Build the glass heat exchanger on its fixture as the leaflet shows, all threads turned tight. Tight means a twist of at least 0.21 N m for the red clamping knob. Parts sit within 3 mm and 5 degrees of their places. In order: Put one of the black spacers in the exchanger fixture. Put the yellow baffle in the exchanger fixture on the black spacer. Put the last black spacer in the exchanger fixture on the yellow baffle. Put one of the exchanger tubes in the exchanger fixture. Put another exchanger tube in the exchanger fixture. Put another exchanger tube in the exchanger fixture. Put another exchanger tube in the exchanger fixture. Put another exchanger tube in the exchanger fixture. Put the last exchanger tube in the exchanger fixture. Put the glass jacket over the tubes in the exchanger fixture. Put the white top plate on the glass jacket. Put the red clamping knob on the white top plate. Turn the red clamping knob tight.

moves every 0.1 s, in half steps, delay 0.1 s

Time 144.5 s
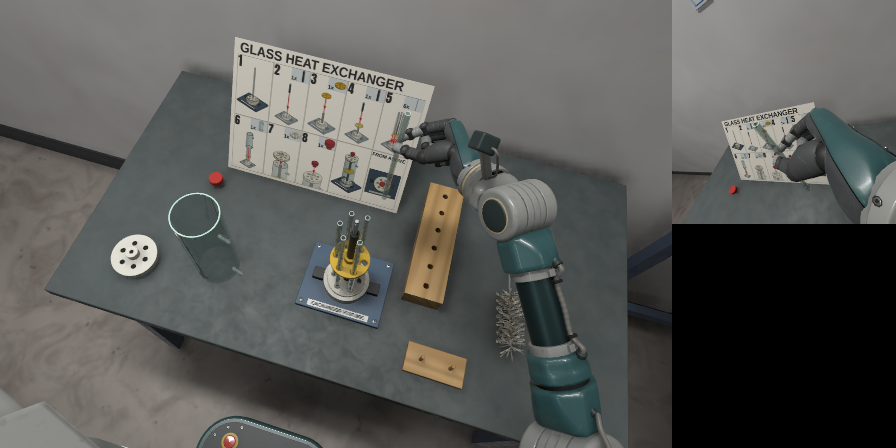C563 R525643359420550534540501592000t515536624i516556625m506545563r490543556l478542551e568652245

B484541501
B487534501
B490526500
B493517500
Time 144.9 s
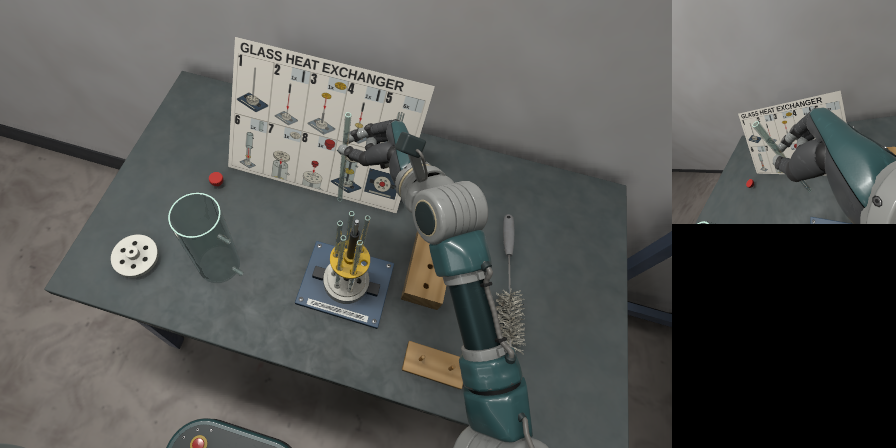C563 R506643358420550534539501592000t515536624i516556625m506545563r490543556l478542551e552652243

B497509500
hold
hold
hold
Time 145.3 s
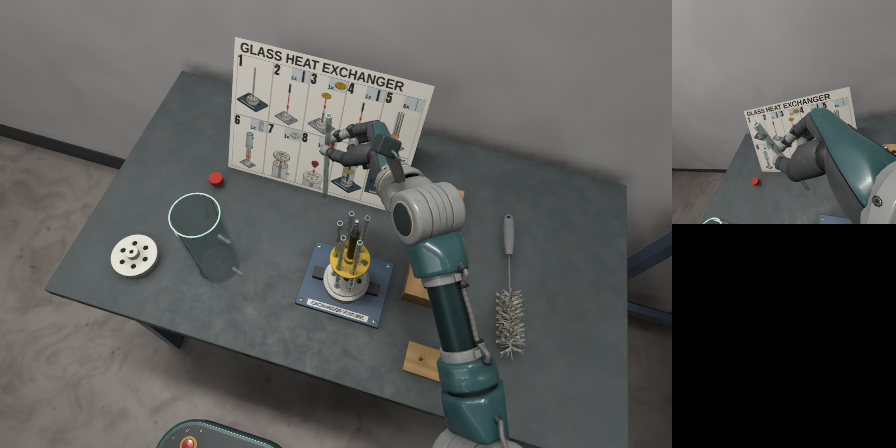C563 R503643357420550534540501592000t515536624i516556625m506545563r490543556l478542551e550652243

hold
R495498496
R507498494
R522498489500498500500
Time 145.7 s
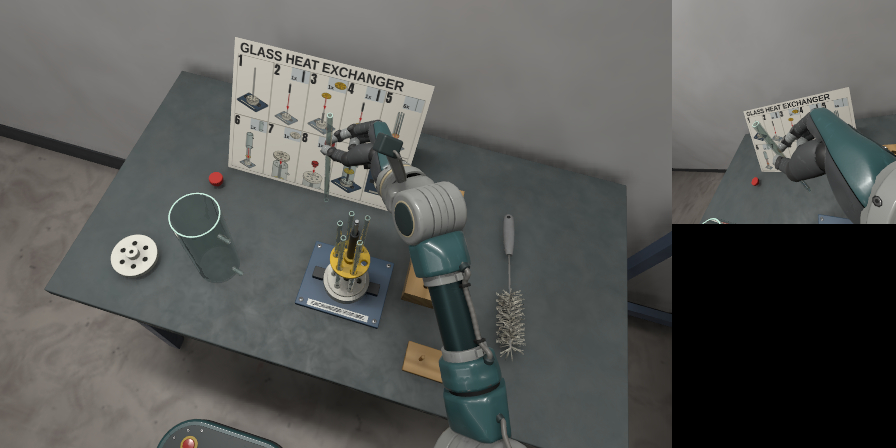C563 R503643357420550534539501592000t515536624i516556625m506545563r490543556l478542551e550652243

R538500476500496500500
R551502465500494500500
R561500451500490500500
R565500442500488500500
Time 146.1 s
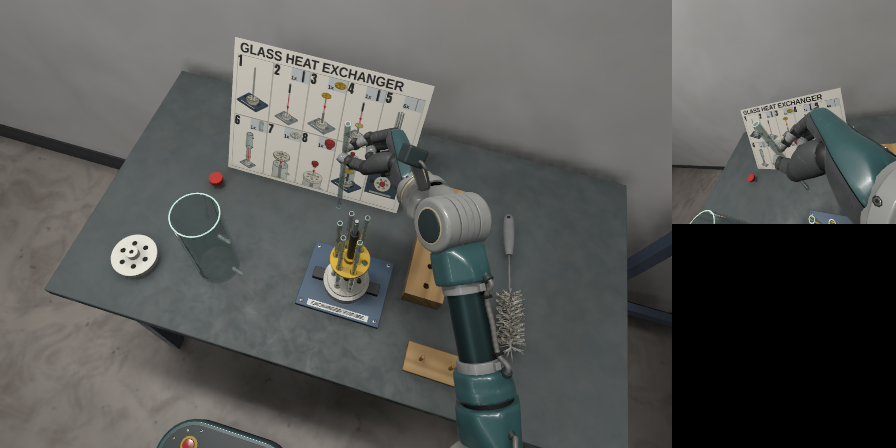C563 R513643351419550531536501593000t515536624i516556625m506545563r490543556l478542551e552650235

R562498439500488500500
R555498440500490500500
R536496439500492500500
R517496436
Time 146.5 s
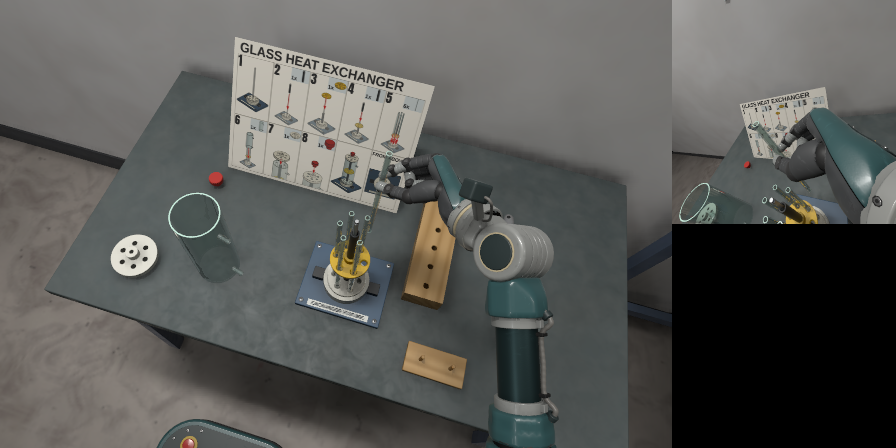C563 R526643338417550525529501596000t515536624i516556625m506545563r490543556l478542551e555647223

R499496444
R488500456
R477508476
R469514492
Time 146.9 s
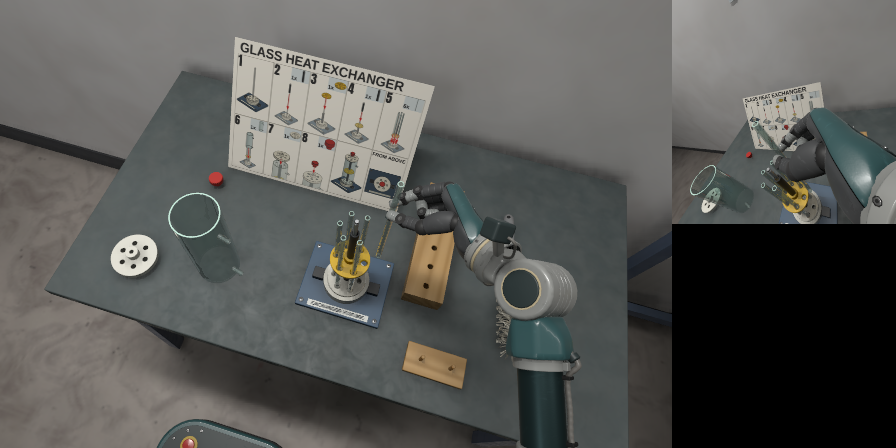C563 R527643327417550524528500596000t515536624i516556625m506545563r490543556l478542551e556642212

R470514501
R474510505
R484506502
hold
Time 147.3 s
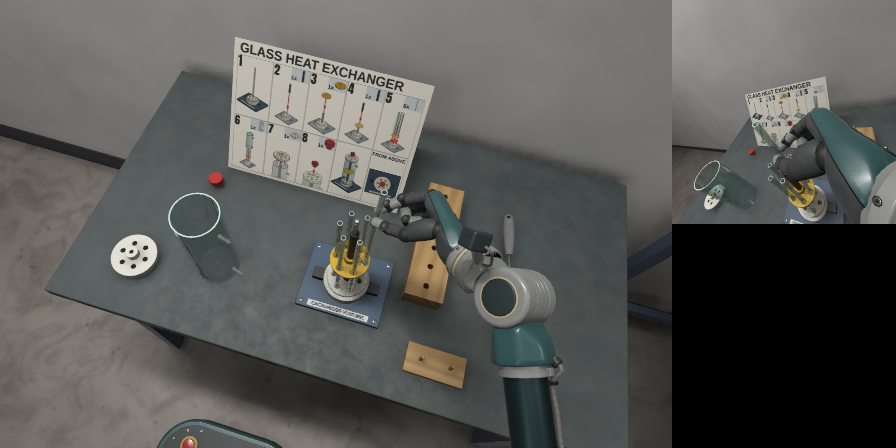C563 R521646328416550524528501596000t515536624i516556625m506545563r490543556l478542551e556643212

hold
hold
hold
hold
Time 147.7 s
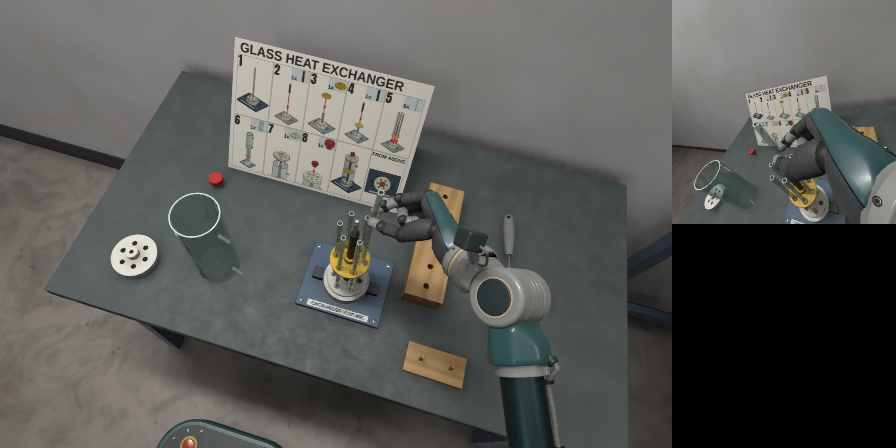C563 R521646328416550524528501596000t515536624i516556625m506545563r490543556l478542551e556643212

hold
R498500499
hold
hold
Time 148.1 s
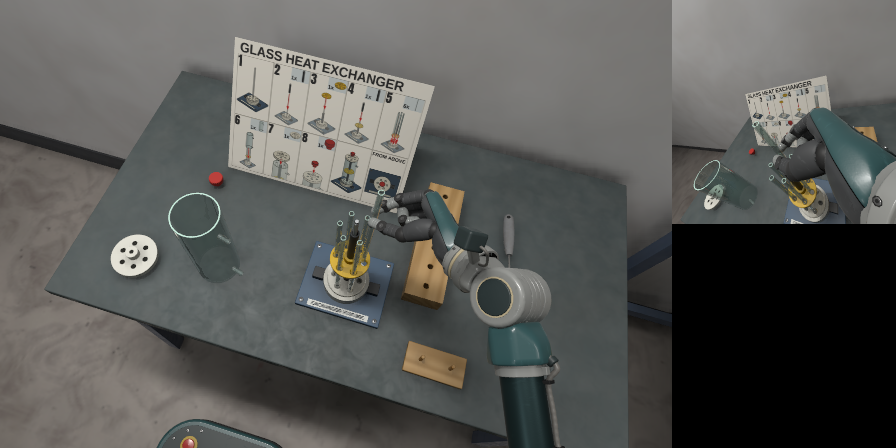C563 R521646328416549524528501596000t515536624i516556625m506545563r490543556l478542551e556643212

Rt503511496
hold
R497502501499500497500
R499510502497500497500
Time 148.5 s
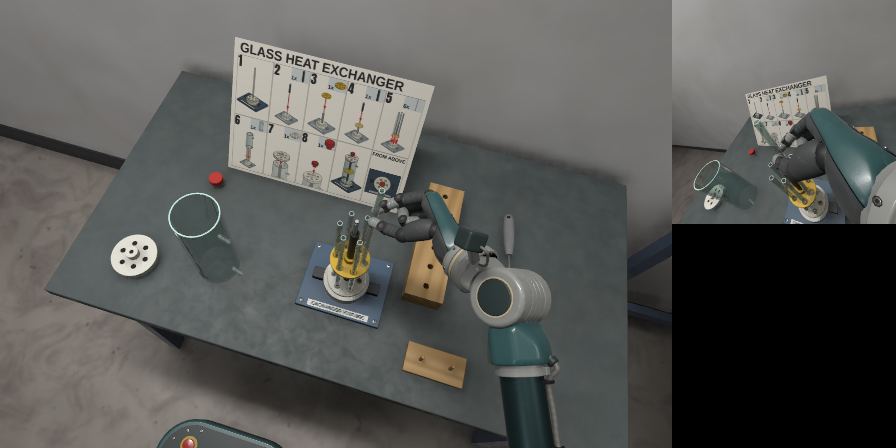C563 R521647328417550524528501596000t516536624i516556625m506545563r490543556l478542551e556643212

R501516503
R500516500
R496512498
R496508498
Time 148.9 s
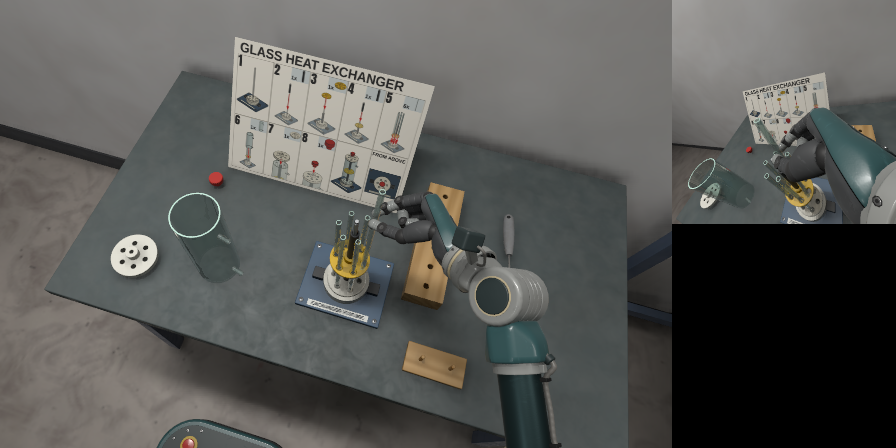C563 R522649328417551524528501596000t517536624i517556625m506545563r490543556l478542551e556644212

Rt499510497
hold
hold
R496498498
R496492498e502492501
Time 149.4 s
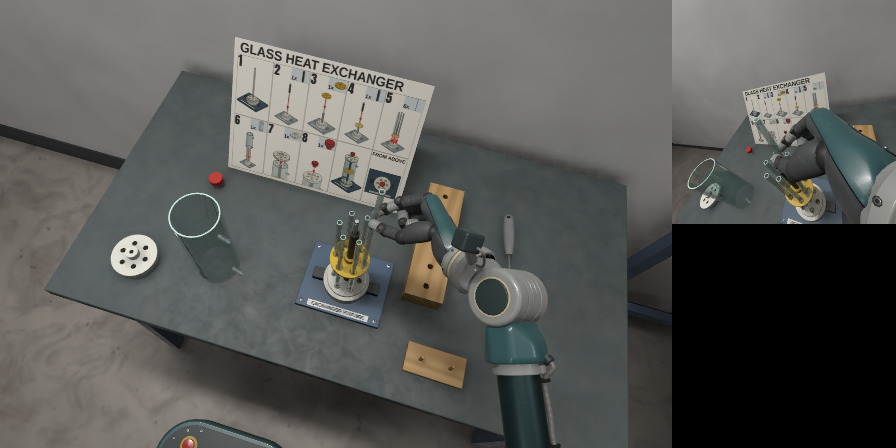C563 R522650328417551524528501596000t518536624i517556625m506545563r490543556l478542551e556644213

R496488498e502492501
R496484498e502494501
R496488498500500500500
R496494498
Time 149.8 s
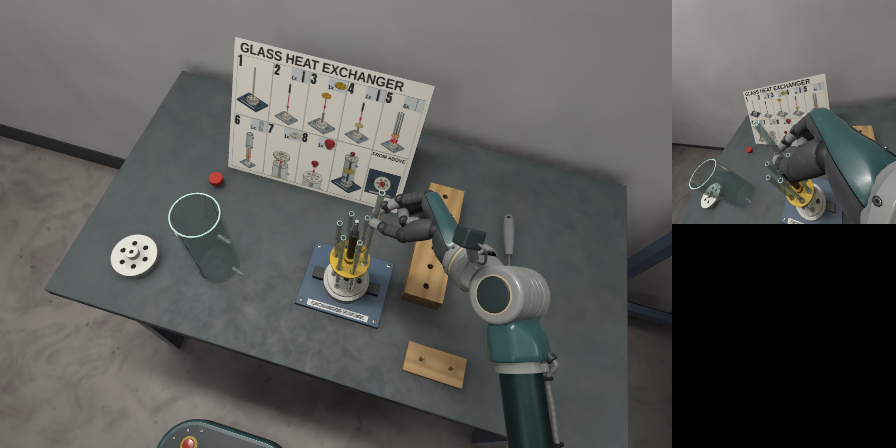C563 R522647328417551523528502596000t516536624i516556625m506545563r490543556l478542551e556643213

hold
hold
R496504498
R496510498503500499500
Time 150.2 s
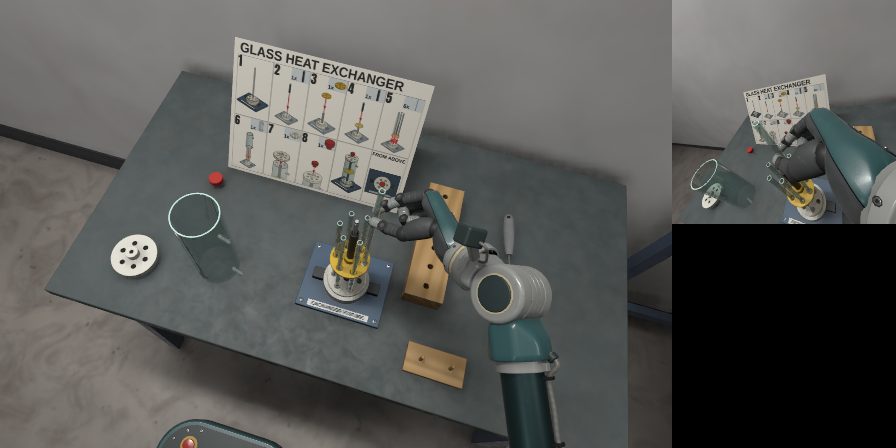C563 R522647328417551523528502596000t516536624i516556625m506545563r490543556l478542551e556643213

R496514498
R498512499
R498506499
R496502498
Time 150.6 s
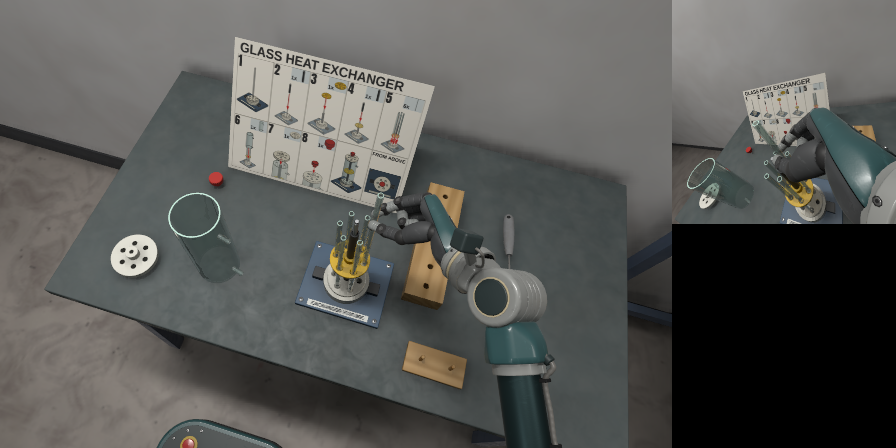C563 R522650328417551524528501596000t516536624i516556625m506545563r490543556l478542551e556643212

hold
hold
R498512499
R496530498
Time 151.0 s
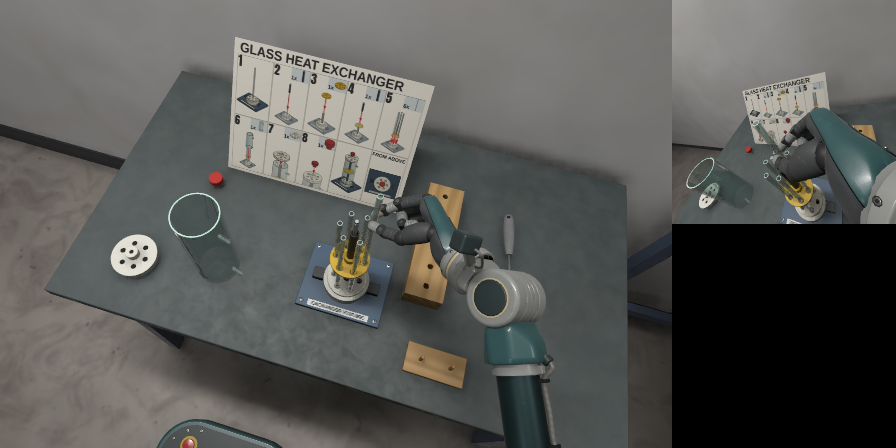C563 R522651328417551524528501596000t516536624i516556625m506545563r490543556l478542551e556644212

R496548498
R497560497
R497568497503500499500
R497566497
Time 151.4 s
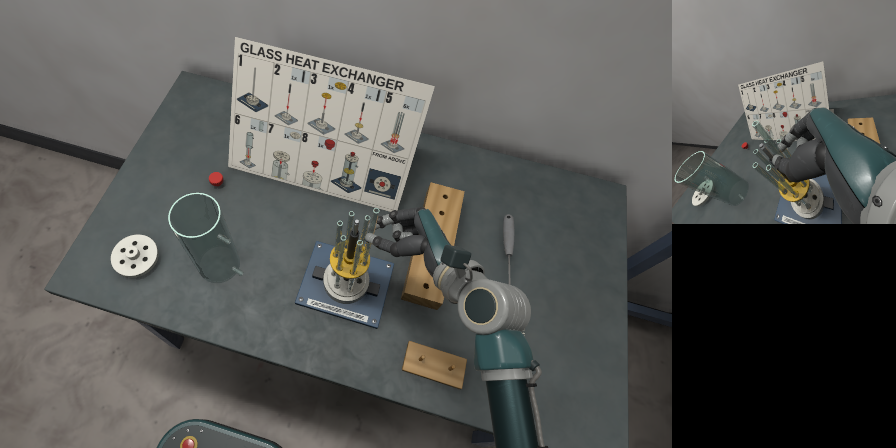C563 R521664328417551524528500596000t516536624i516556625m506545563r490543556l478542551e554648210

R496552498
R496536498
R498518499
R498504499
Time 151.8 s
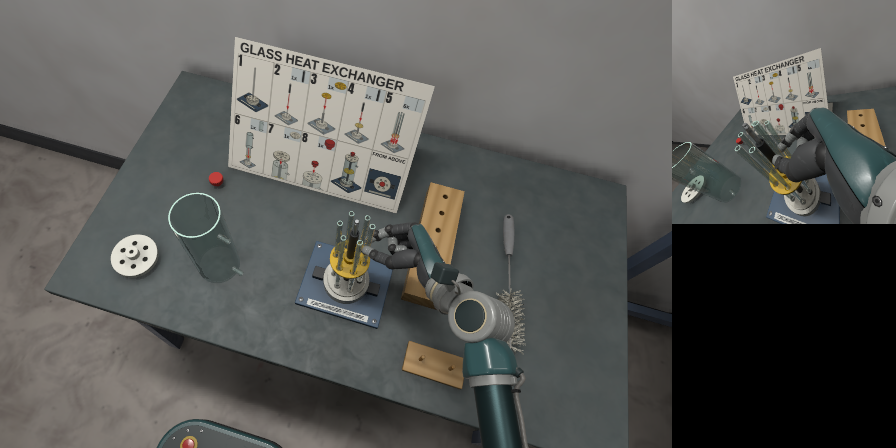C563 R521673328417551524528500596000t516536624i516556625m506545563r490543556l478542551e553652210

hold
hold
R496504498
R496510498
R498514499
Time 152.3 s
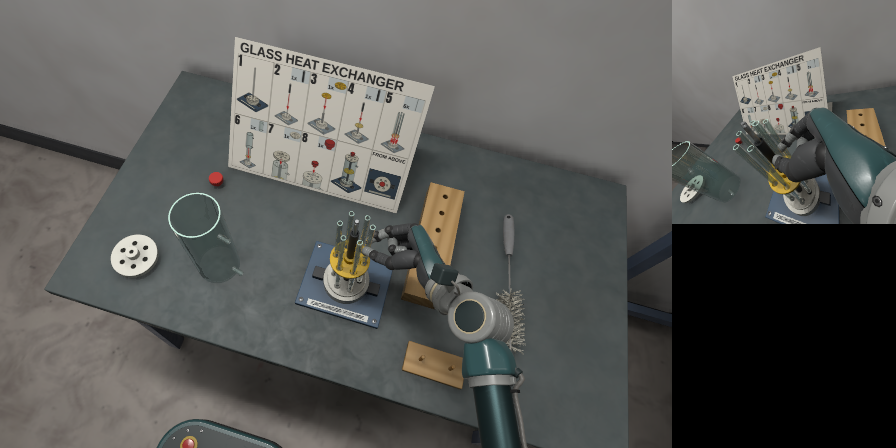C563 R521674328417551524528500596000t516536624i516556625m506545563r490543556l478542551e553652210

R498512499
R496508498
hold
hold
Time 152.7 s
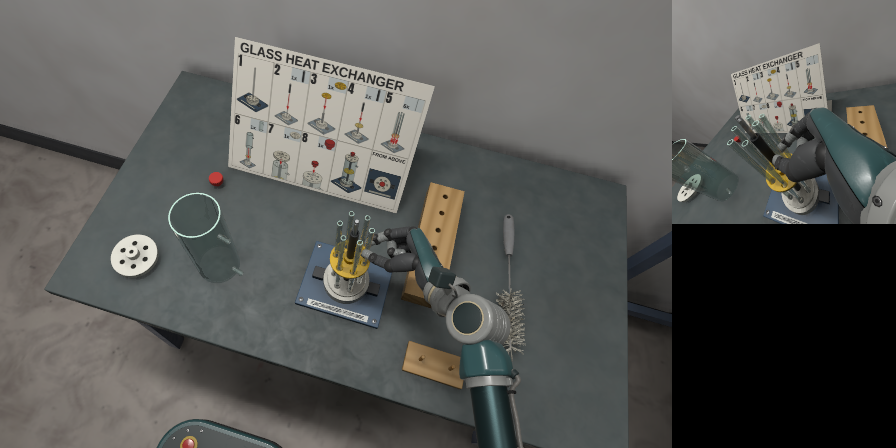C563 R521676328417551524528500596000t516536624i516556625m506545563r490543556l478542551e552654210

hold
R498502499
R499508502
R499512502499498502500
R499512502t500508497i501492497
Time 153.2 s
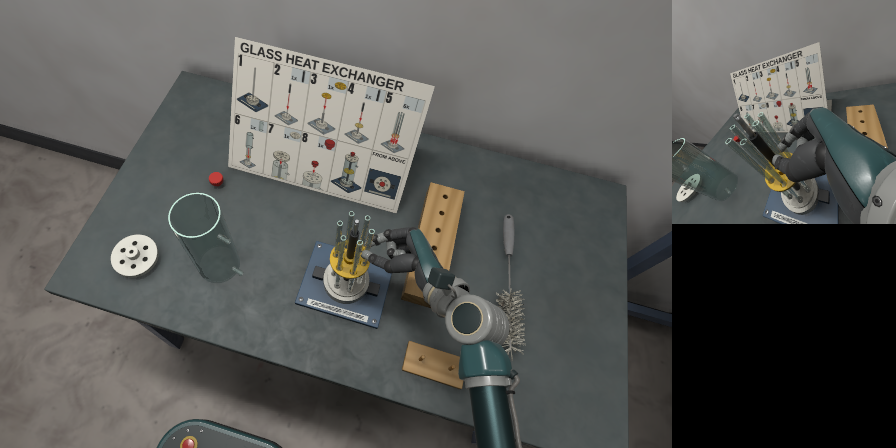C563 R522678328417551524528500596000t516536624i516556625m506545563r490543556l478542551e552655211

R499506502498500499500t500503499i500497499
Rt500499500i500501500
Rt500499500i500501500
Rt500498500i500502500
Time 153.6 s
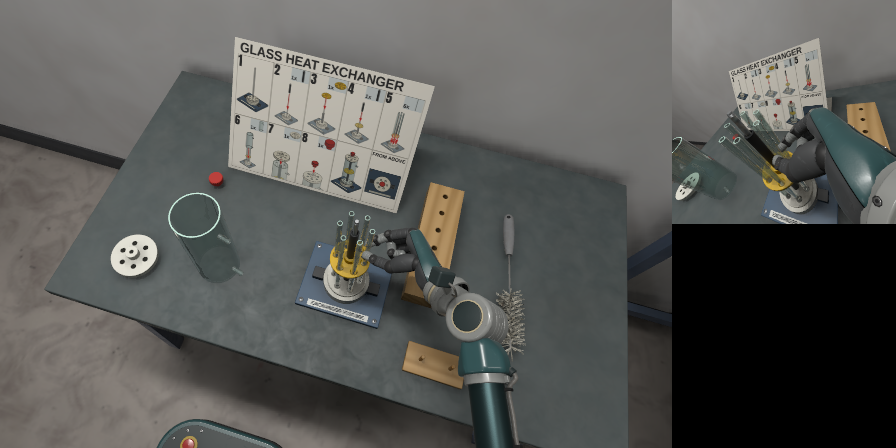C563 R522679329417551523527501596001t516535624i516557626m506545563r490543556l478542551e552656211

Rt500498500i500502500
Rt500496500i499506500m500500502r500499501l500499501
Rr500499502
Rm500499507r500498506l501498505
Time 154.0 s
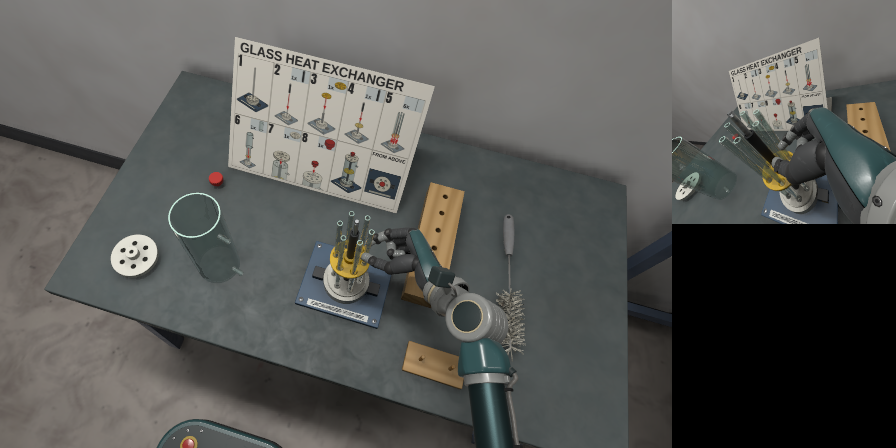C563 R522679329417551523527501596008t515531624i516562625m507545564r490542557l478541552e552656211

Rm500499504r500499504l501499504
Rm500499507r500498506l501498504
Rm500500505r500499505l501499503
Rm500500505
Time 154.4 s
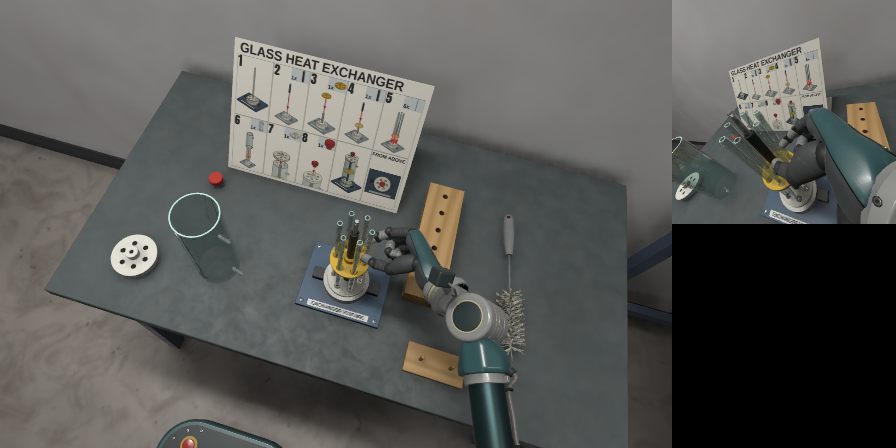C563 R522679329417551523527501596009t515530624i515564626m507543573r490540564l479539557e552656211

Rl500500502
Rr500500501
R499498497l500500501
R507496494
R519494490
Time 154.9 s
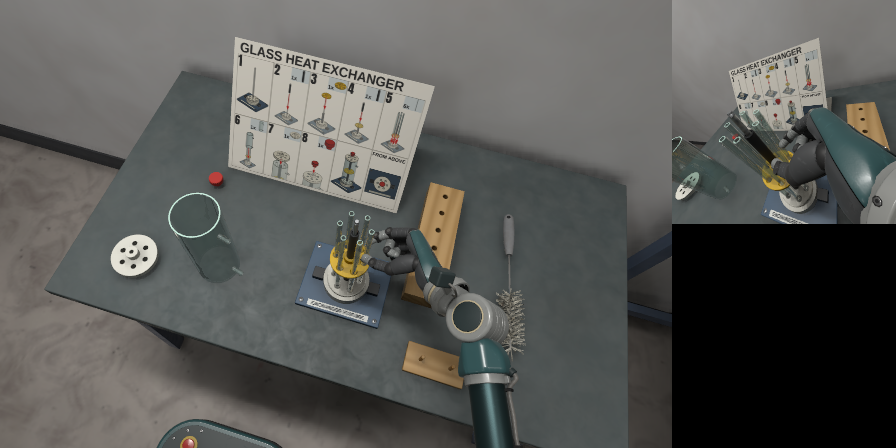C563 R523679328417551523527501596009t515530624i515564626m507543574r490540566l479539559e552655211

R535492488
R545490486e503490493
R538492485e502490494
R526494489e501496498
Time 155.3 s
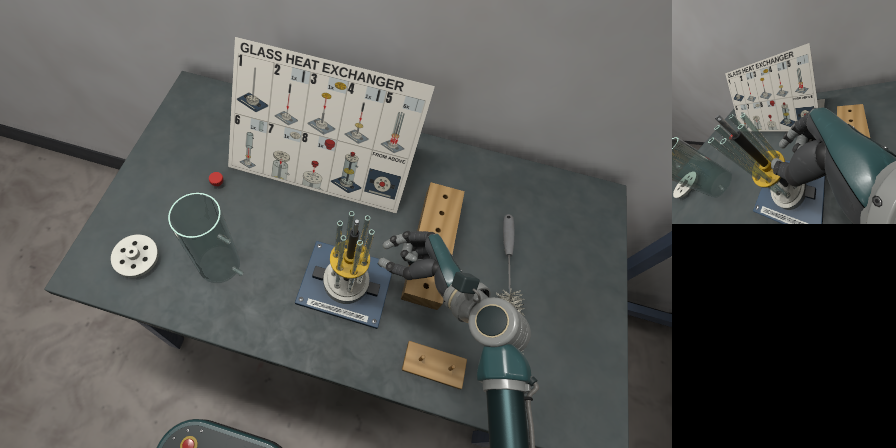C563 R531677326417551523527501596009t515530624i515564626m507543574r490540566l479539559e552653209

R513496495
hold
hold
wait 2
Rt499495501i500506501m499500504r500500501
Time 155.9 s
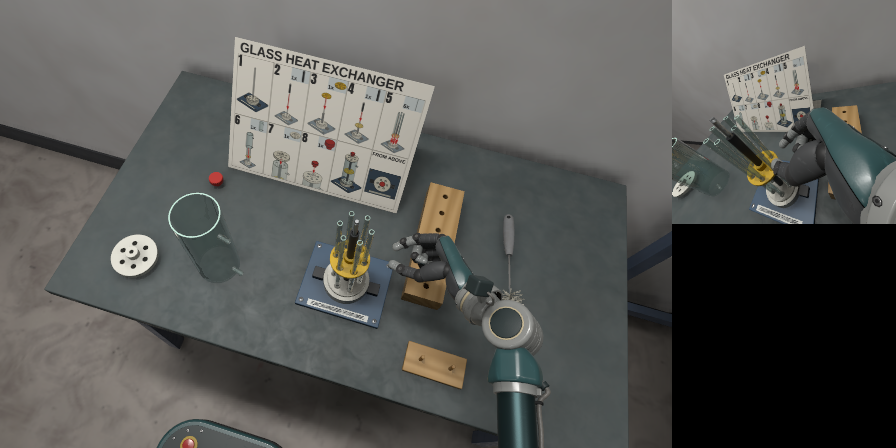C563 R533677325417551523527501596009t515530624i515564626m507543574r490540566l479539559e552653209

Rt499483503i501519503m499502520r499499514l501499504
Rt499469502i503533501m497522542r498511539l501501527
Rt500466498i504532497m497555544r496544553l497525547
Rt501474496i505522495m499553528r498560540l491559539
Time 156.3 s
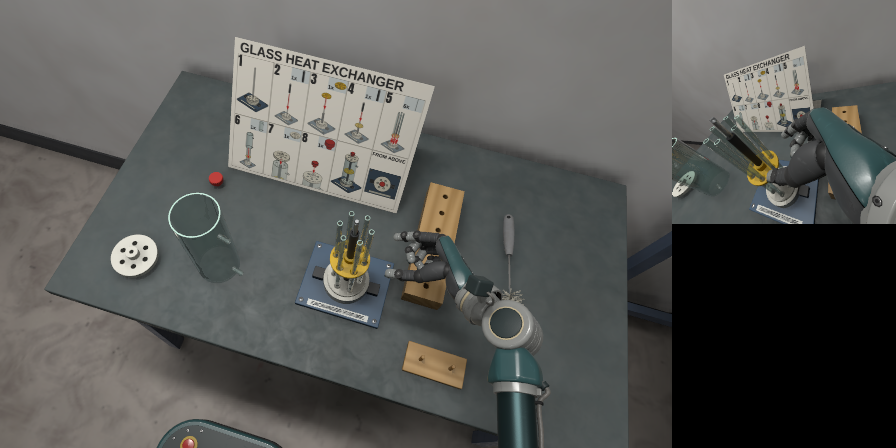C563 R533677325417551523527501596063t514502626i518595627m503565617r488551607l479540588e552653209

Rm501536508r499550516l492560517
Ri502507498m501518500r501528500l496540496
Rm500509500r500513498l500515494
Rl501506497
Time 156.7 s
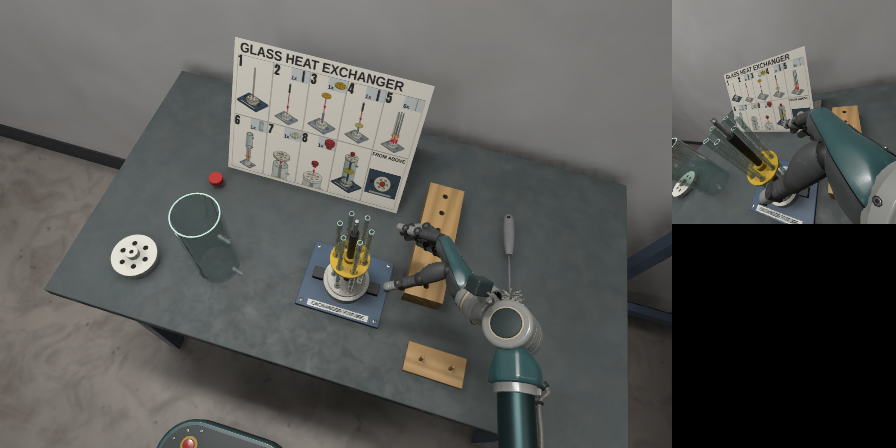C563 R533677325417551523527501596096t515488623i521604625m504605625r488604622l471601604e552653209

Rl500503498
hold
R497498497
R495496487l500502499
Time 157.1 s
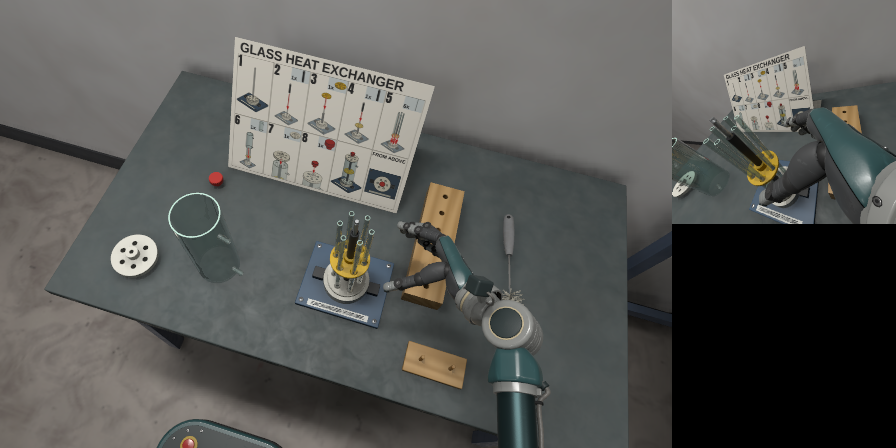C563 R533677325417551523527501596096t515488623i521605624m504606625r487607622l472601604e552653209

R493490474
R492486460499500497500
R493482454e510438459
R491482453499500497500e510426461
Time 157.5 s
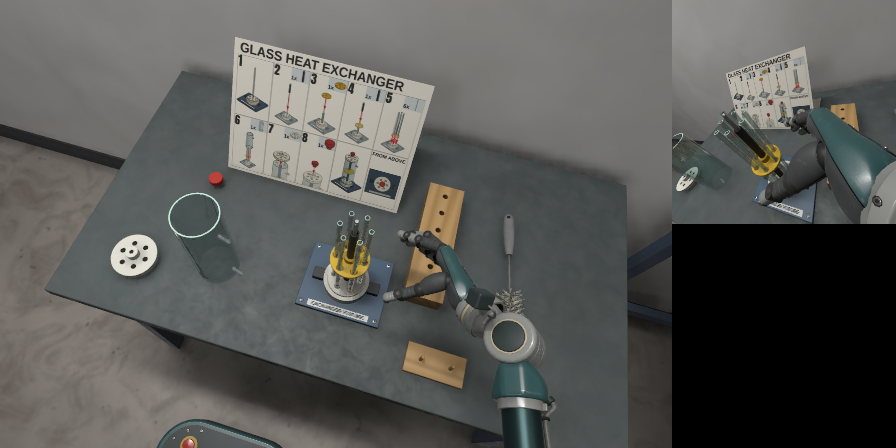C563 R533674317418552523528501596096t515488623i521605624m504606625r487607622l472604602e554644201

R489486459499500497500e502448464
R484488465499498497500e493488465
R484490465
R486490464501500498500
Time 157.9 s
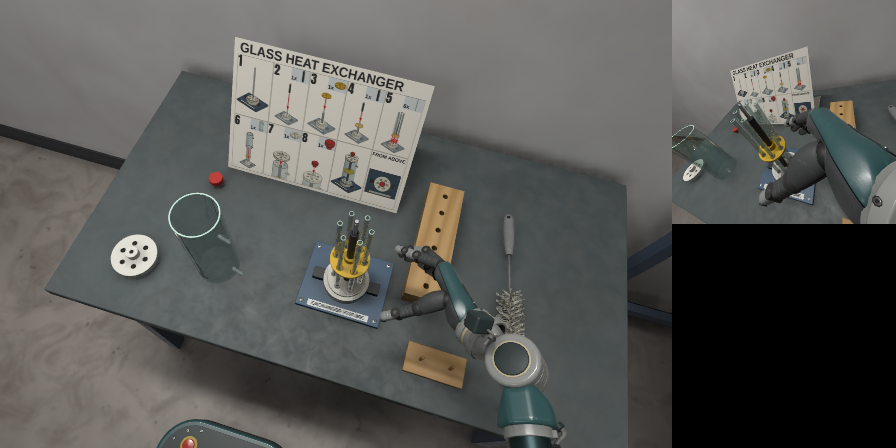C563 R530672309419554523528501596096t515488623i521605624m504606625r487607622l472604602e553639194

R489490463499500497500
R474494457499498497500
R453500451499500497500
R432512455499500497500
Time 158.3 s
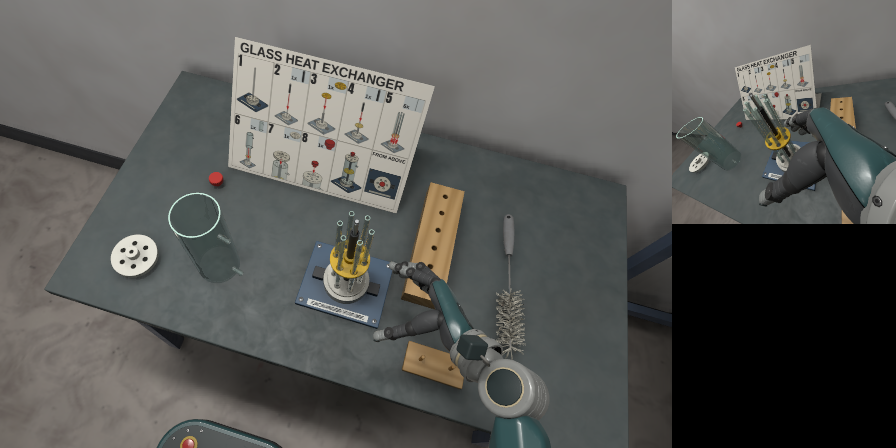C563 R525671300420555523528501596096t515488623i521605624m504606625r487607622l472604602e548646184

R416524468
R409534480e486504477
R405538485e495492485
R401540488e505482498
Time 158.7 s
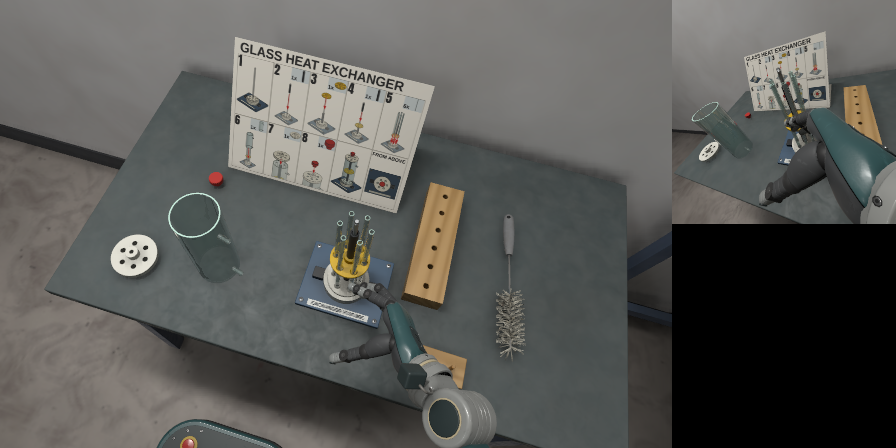C563 R506678295420556522528501596096t515488623i521605624m504606625r487607622l472604602e544647178

R402540491e508492507
R418536499501500498500e516490524
R435528510e529476544
R446526517e523494548
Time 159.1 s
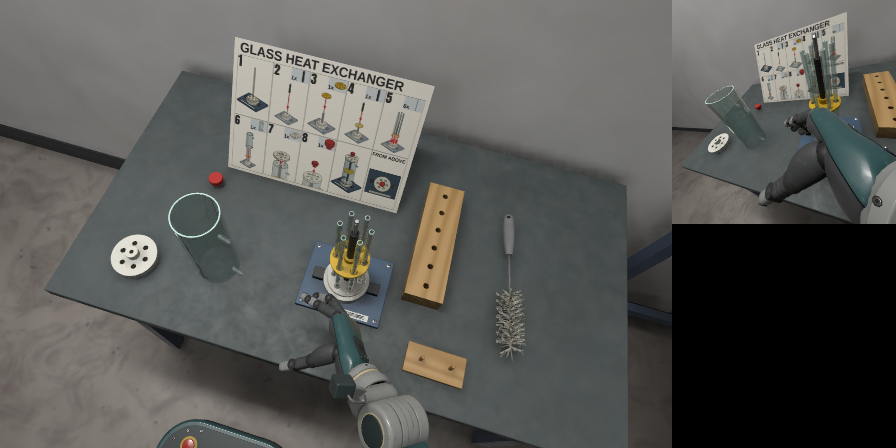C563 R489686294421556522528501596096t515488623i521605624m504606625r487607622l472604602e549643185

R455524525e498552532
R464520535501502498500e472602521
R466520540e463608526
R465522548499500497500e462598541
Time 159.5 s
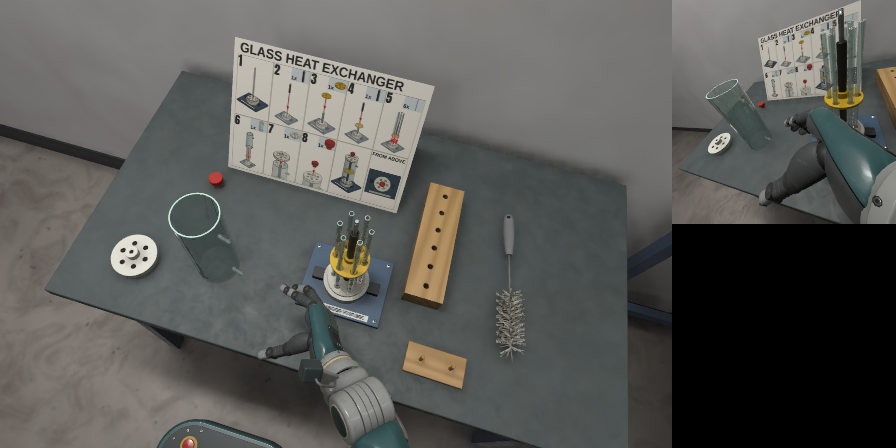C563 R479691302421557523528501596096t515488623i521605624m504606625r487607622l472604602e544661191

R463530569
R463532586500500496500
R460532592500502496500
R462532588500502496500
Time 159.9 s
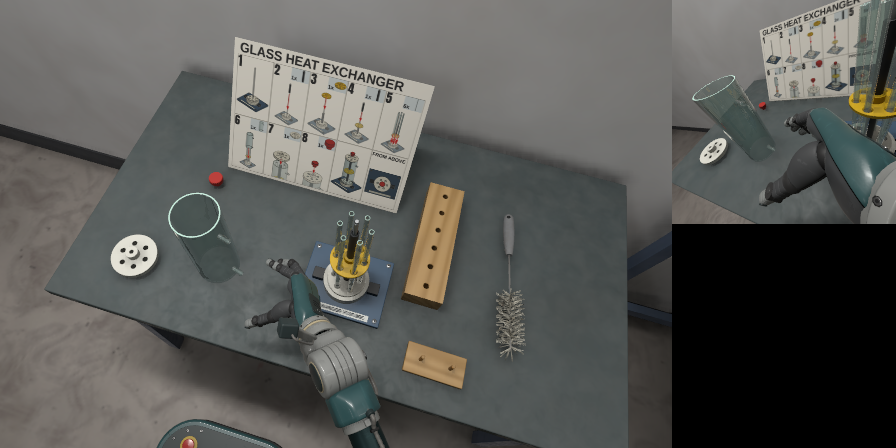C563 R472698319422559522527501596096t515488623i521605624m504606625r487607622l472604602e534682208

R465528576
R473522562499502497500
R481516542499502497500
R488510525
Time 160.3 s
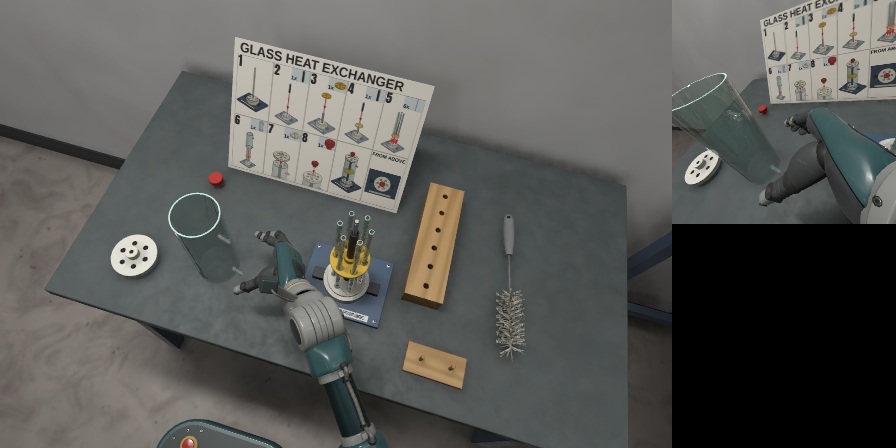C563 R465703333423560521527501596096t515488623i521605624m504606625r487607622l472604602e525690222

R494504510501500498500
hold
hold
hold
R486502503
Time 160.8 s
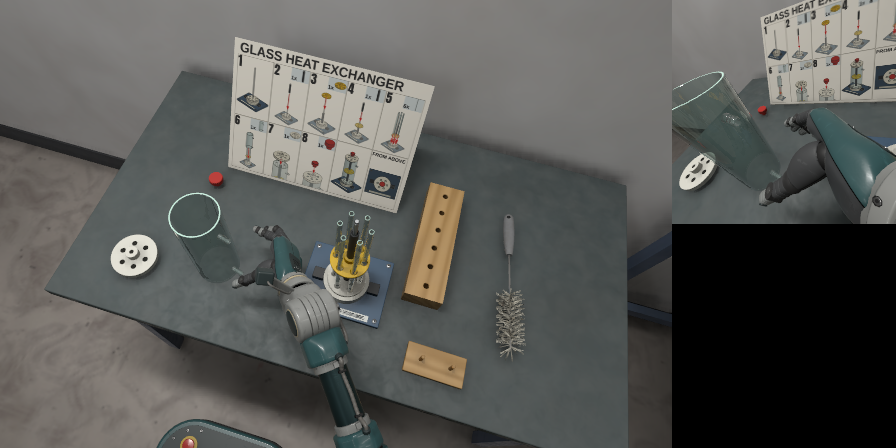C563 R465704334423561521527501596096t515488623i521605624m504606625r487607622l472604602e525691224

R469504507
R454504512
R445504514
R440504515
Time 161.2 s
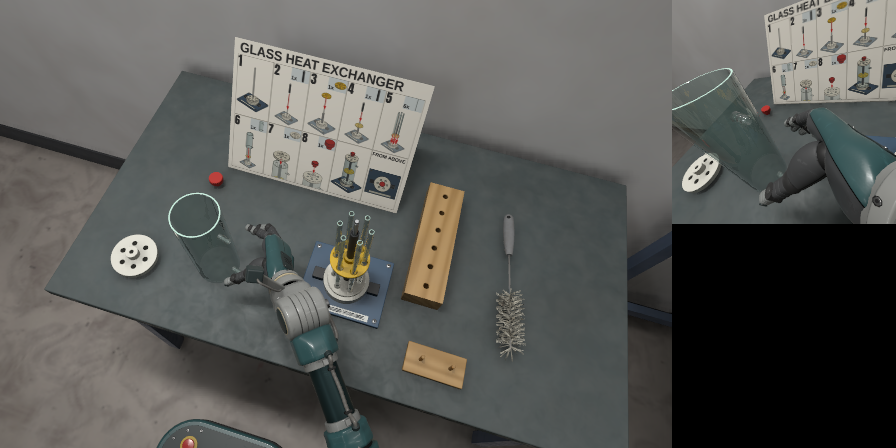C563 R458705336423561521527501596096t515488623i521605624m504606625r487607622l472604602e518695228

R440502515
R450502512
R464500509
R481498505
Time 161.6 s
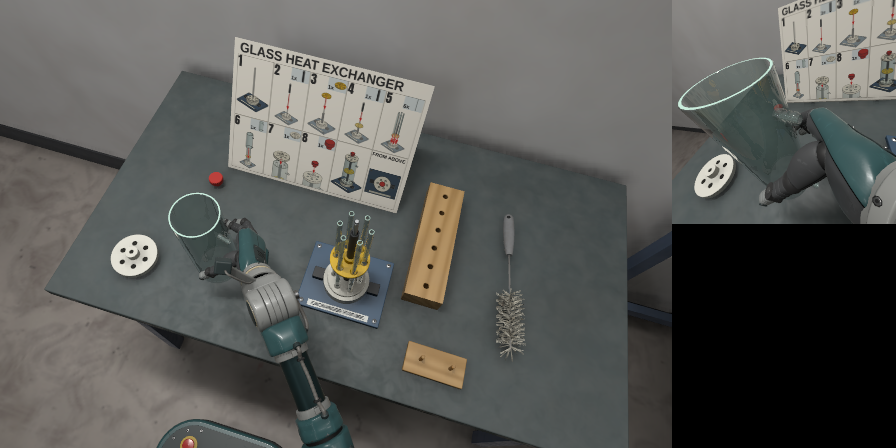C563 R446705340423561521527501596096t515488623i521606624m504606625r487607622l472604602e509699232

hold
hold
Rt500508501m500497500r500497500l500498501
Rt500510501m500495500r500495500l500497502
Rr500495500
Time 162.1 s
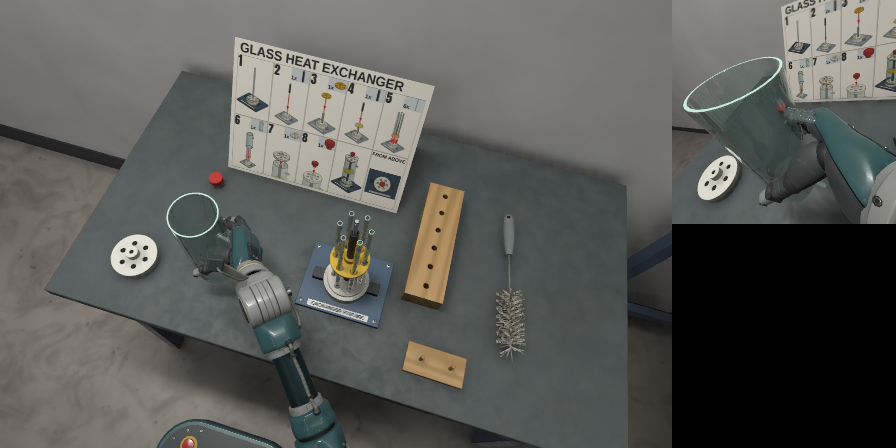C563 R445705340423561521527501596096t515492624i521606624m504605625r487605622l472603603e509699233

Rt500507500m500495500r500495500
Rt500501500m500495500r500495500l500497502
Rm500495500r500495500l500497502
Rt500503501m500501500r500498500
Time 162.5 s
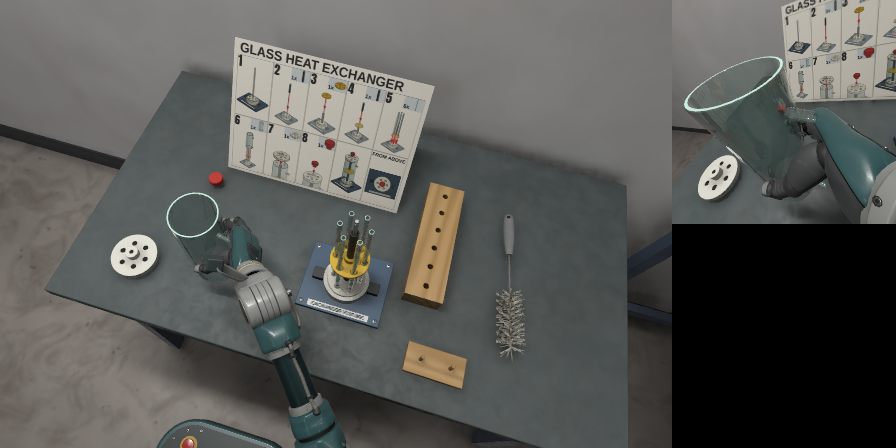C563 R445705340423561521527501596091t516497624i521607624m504599625r487598622l472600605e509699233

Rt500516501i500493502m500498500
Rt501529500i500487504m500495500
Rt501538497i500483504m500490500
hold
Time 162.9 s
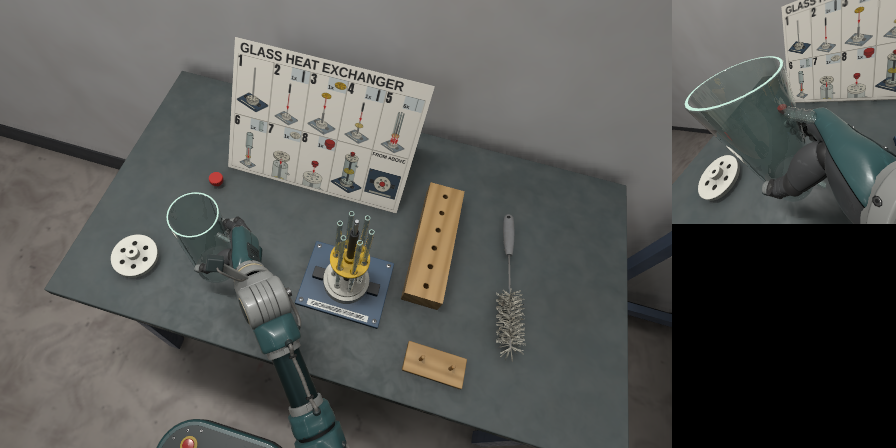C563 R445705340423561521527501596087t516499624i521605624m504599625r487597622l472597606e509699233

Rt501537497i500482504m500490500r500499500l500501500
Ri500484504
Rm500492500
hold
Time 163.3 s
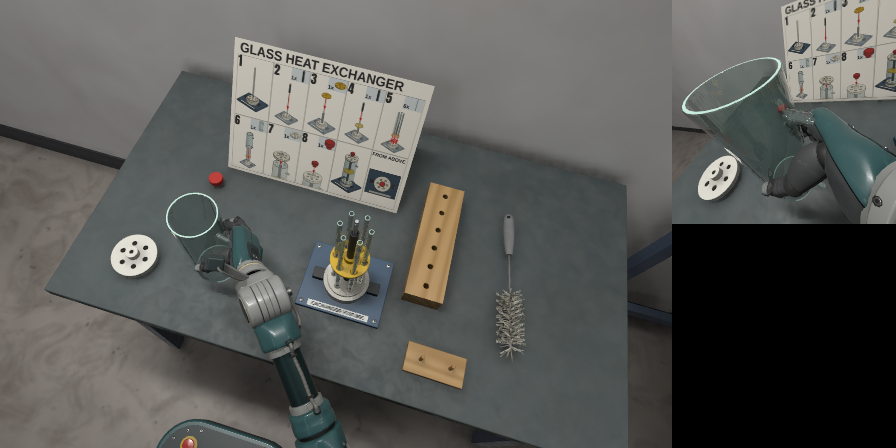C563 R445705340423560521527501596087t515498624i521603625m504597625r487596622l472597606e509699233

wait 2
R496486498
R496470498
R500444500
R504426500t507538497i499486503m501490500l500499500
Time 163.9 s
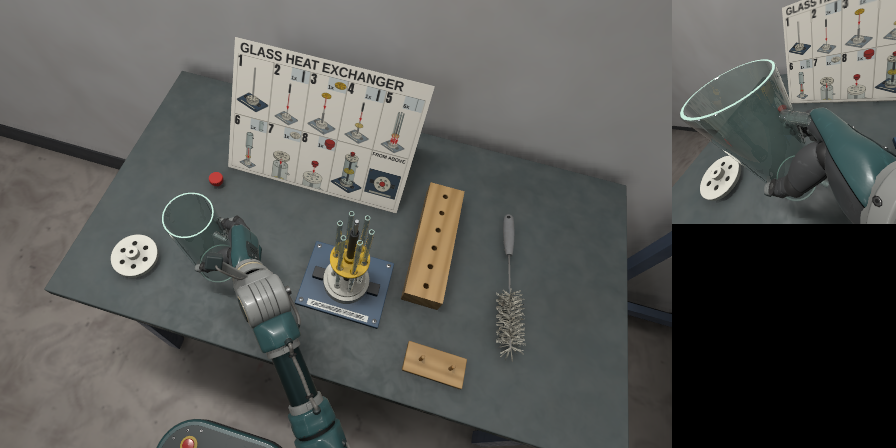C563 R445701340423561521527501596086t511499624i521603625m504598625r487596622l472598606e509699235

R517414500502498501500
R532412502500494500500
R544408503500492500500
R551406501500490500500
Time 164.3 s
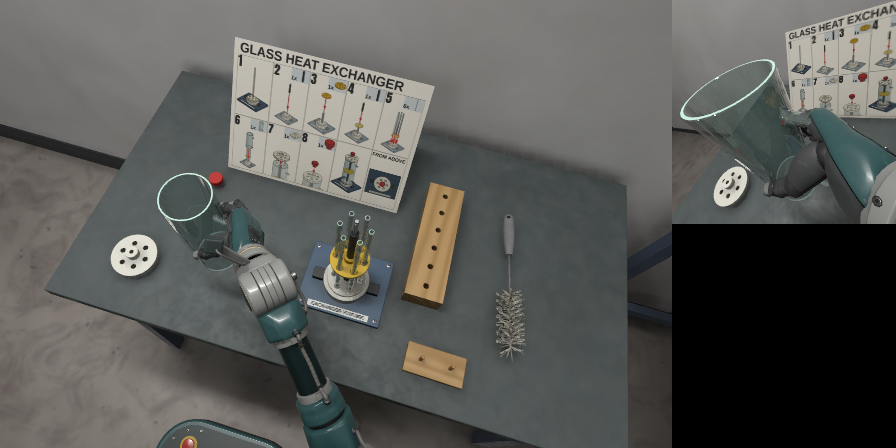C563 R450684340423561519525501597087t513498624i521603625m504597625r487596622l472596606e516693242

R551404501500490500500
R553404502500490500500t507538497m500491500
R553406502500490500500
R554406500502492501500
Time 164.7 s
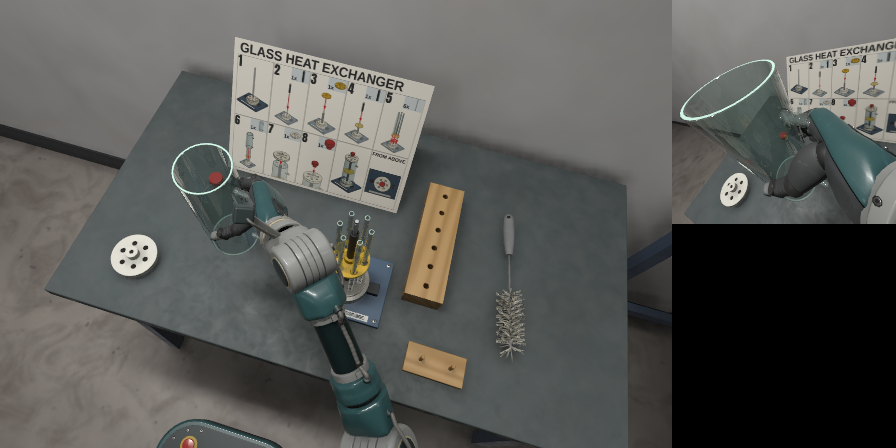C563 R462663341422561513518501598087t514498624i520603625m503597625r487596622l472596606e527682250

R555408497502494501500
R558408491500494500500
R562412486
R565416483500498500500
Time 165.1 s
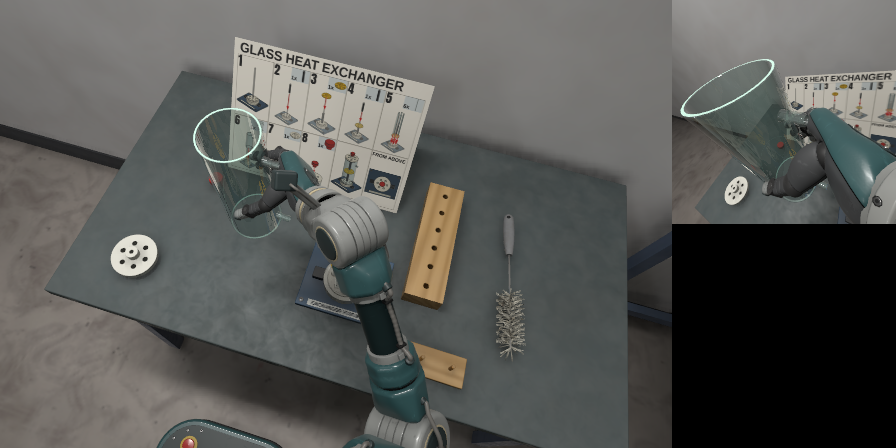C563 R475644340421560510513501599087t515498624i520603625m503597625r487596622l472596606e535670254

R567420480
R570424477500498500500
R577440475500496500500
R585456476500494500500
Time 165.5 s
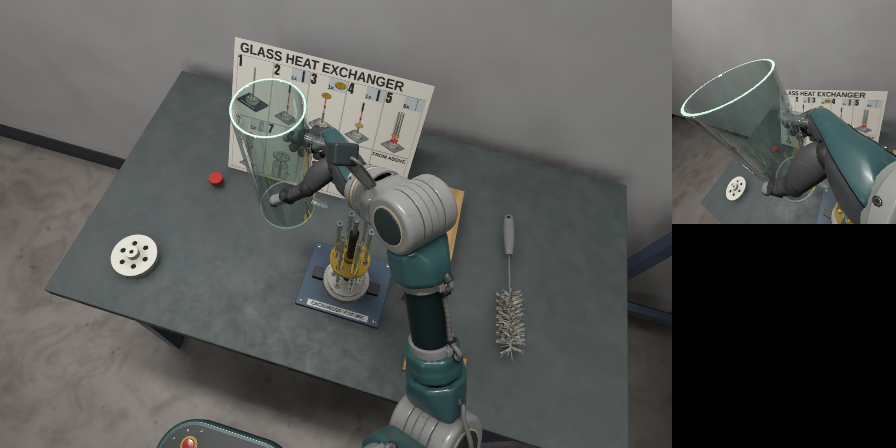C563 R491628336421560508511501599087t515498624i520603625m503597625r487596622l472596606e541660253

R587474477500490500500t504538497i500487503
R582488479500490500500
R563502483500492500500
R542508487501494498500
